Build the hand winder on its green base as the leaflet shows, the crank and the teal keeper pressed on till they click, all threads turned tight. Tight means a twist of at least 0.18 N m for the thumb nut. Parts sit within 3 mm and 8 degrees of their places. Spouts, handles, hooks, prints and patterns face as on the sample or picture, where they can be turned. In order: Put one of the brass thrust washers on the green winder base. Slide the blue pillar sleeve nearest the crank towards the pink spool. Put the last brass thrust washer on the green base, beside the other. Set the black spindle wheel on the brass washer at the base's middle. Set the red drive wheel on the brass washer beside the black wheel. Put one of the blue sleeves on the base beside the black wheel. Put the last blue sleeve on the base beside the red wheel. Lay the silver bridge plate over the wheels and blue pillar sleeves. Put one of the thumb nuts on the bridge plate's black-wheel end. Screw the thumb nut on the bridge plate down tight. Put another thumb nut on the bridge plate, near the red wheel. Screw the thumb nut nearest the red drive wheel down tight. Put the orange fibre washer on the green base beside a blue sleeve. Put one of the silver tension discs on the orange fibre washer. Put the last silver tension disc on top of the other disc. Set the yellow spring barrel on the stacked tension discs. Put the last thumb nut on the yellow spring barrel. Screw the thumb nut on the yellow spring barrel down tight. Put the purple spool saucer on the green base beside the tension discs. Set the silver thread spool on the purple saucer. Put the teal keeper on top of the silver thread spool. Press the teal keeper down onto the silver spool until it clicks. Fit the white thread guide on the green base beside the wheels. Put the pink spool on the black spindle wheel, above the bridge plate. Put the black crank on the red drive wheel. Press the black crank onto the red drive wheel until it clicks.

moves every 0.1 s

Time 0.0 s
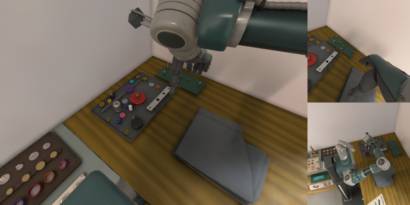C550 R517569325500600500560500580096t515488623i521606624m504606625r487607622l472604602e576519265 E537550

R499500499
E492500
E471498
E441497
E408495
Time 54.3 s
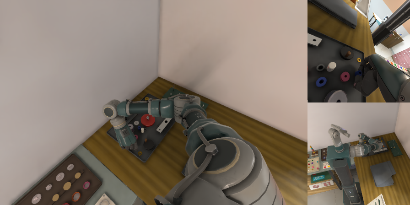C548 R468669322500600500558500419005t518532606i518560608m506544564r490541558l478541552e527602327 E454548

R495501504500493500500e489495503
R495502503500496500500e490495503
R496504502e492496503
R497503501
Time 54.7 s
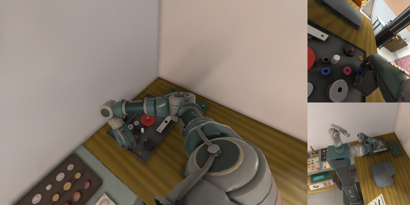C548 R466670324500600500564500423005t518532606i518560608m506544564r490543557l478541552e523600329 E454548

Rt500501499
R500499499i500499500
Rt500499500i500501500
Rt500498500
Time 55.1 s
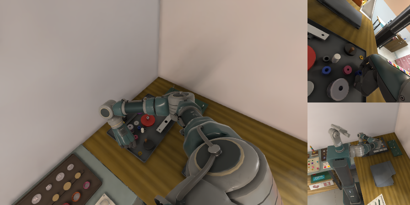C548 R465671325500600500564500423005t518532606i518561608m506544564r490543557l478541552e522600329 E454548

Rt500497500i500502499
Rt500497501i500502500
Rt499494501i499506500m500500502r500499501l500500501
Rt499495500i499507500m500499505r500498504
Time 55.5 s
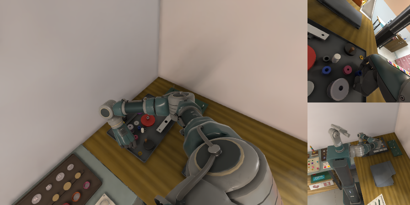C548 R465671325500600500564500423011t518528607i518564608m506544565r490542558l478541552e523600329 E454548

Ri499505500m500499507r500499504l500498505
Rm500500506r500499503
Rm500500505r500500502l500500503
Rr500500502l500501503
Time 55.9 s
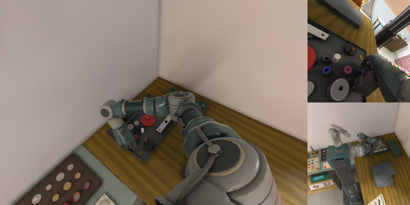C548 R465671325500600500564500423017t517525606i517569608m506544572r490541562l478539557e523600329 E454548

Rr500500502l501500502
Rr500500502l501500502
Rr500500502
R500498499r500500502l500500501
R500493499
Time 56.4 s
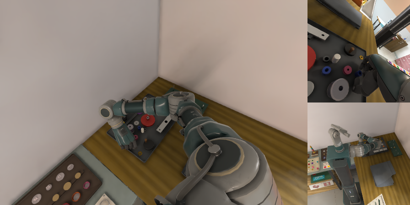C548 R465670325500600500564500423016t517525606i517569608m506543574r490541565l479540559e523600329 E454548

R500486499r500499501
R500475498t500503499i500497499m500500499l500500499e503485509
R500465497t500501500i500499500m500500501l501500500e504473514
R504457494500499500500t500502499i500498499m499500500l501500499e508468515
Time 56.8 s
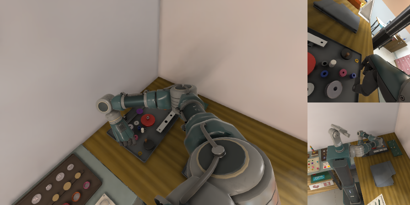C548 R466659324500600501564501423014t517526606i517567607m506543574r490540566l479539559e524594332 E454548

R510456488500498500500t500500501i500501501m500500501l500500501e513469513
R518469481500497500500i500501500e517476509
R523485476499496499500
R522498477499496499500
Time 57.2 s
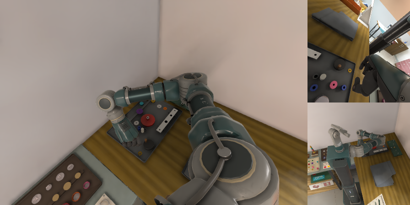C548 R473648317500600500568500426014t517526607i517568607m506543574r490540566l478539560e531584336 E454548

R517505481500497500500
R512510486500498500500
R509513490
R506516494
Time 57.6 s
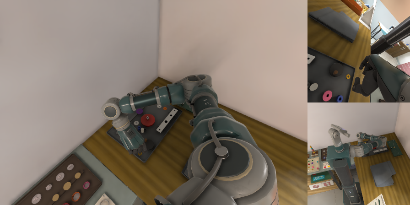C548 R478652312500600500569500428014t517526607i517568607m506543574r490540566l478539560e535585335 E454548

R503518496500499500500
R501524497
R500529499
R500526499
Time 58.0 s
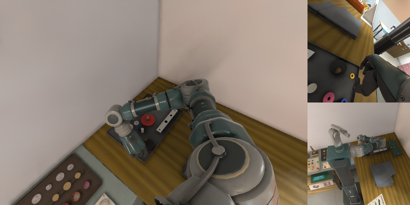C548 R479663312500600500570500429015t517526607i517568607m506543574r490540566l478539560e534589334 E454548

R500519499
R500510499
R500504499
hold
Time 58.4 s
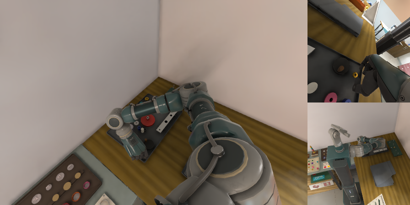C548 R479667312500600500570500429015t517526607i517568607m506543574r490540566l478539560e534592333 E454548

hold
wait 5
R500505499
R500510500
R500511499
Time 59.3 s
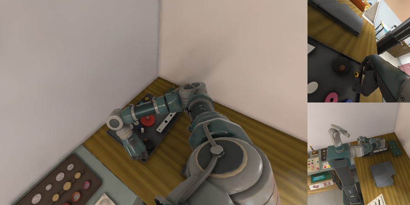C548 R479669312500600500570500429015t517526607i517568607m506543574r490540566l478539560e533592332 E454548

R499509499
R500508499
R500506499
R500503499
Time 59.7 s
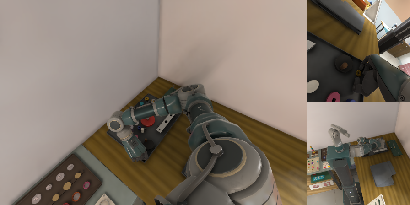C548 R478672312500600500570500429014t517526607i517568607m506543574r490540566l478539560e532594332 E454548

R500502499
hold
Ri500499501
hold
Rt500499500
hold
Ri499500502
Rt501503500i500498501
Rt500505500i500496501
hold
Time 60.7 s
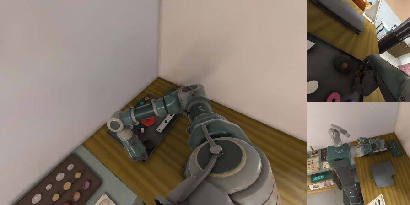C548 R478673312500600500570500429013t517527606i517567607m506543574r490540566l478539560e532594332 E454548

Ri500496501
Rt500502500i500496501
Ri500495500
Rt500502500
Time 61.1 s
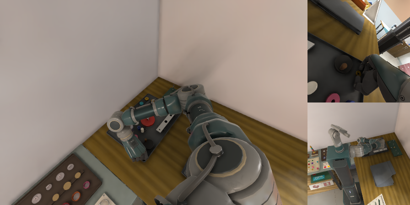C548 R478673312500600500570500429008t517531606i518565607m506543574r490540566l478539560e532594332 E454548

Rt500502500i500495500
Rt500502500
Rt500503500
Rt501499500i500500501
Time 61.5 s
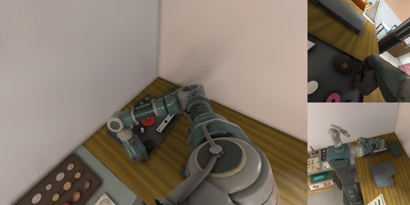C548 R478673312500600500570500429005t517533606i518563607m506543574r490540566l478539560e532594332 E454548

Rt500500499i500498499m500500499l501500499
Rt501501499i501496499m500500497r500500497l501500497
Rt501503499
Rt500502499m500500497r500500497
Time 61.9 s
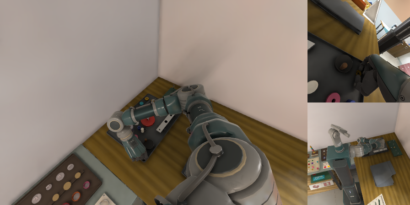C548 R478673312500600500570500429005t518533606i518563607m506543572r490540564l479540558e532594332 E454548

Rm500500497r500500497l500500498
Rm500500497r500500497l500500498
Rm500500497l500500498
Rm500500497r500501497l500501498
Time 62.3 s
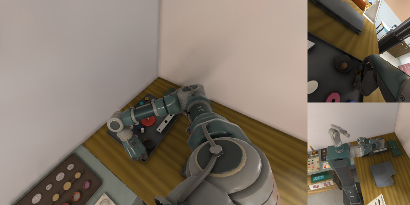C548 R478673312500600500570500429005t518533605i518563607m506543568r490540561l479540555e532594332 E454548

R500501500m500500497l500501498
Rl500501498
Rm500501498r500501499l500501498
hold
Rr500501499
Rr499501499
Ri500496499
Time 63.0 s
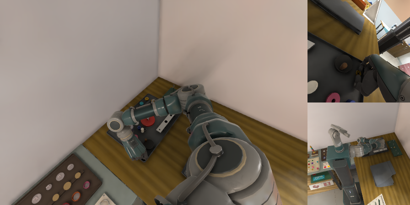C548 R478673312500600500570500429006t517533605i518563607m506544565r490542558l478541552e532594332 E454548

hold
hold
R499500499
hold
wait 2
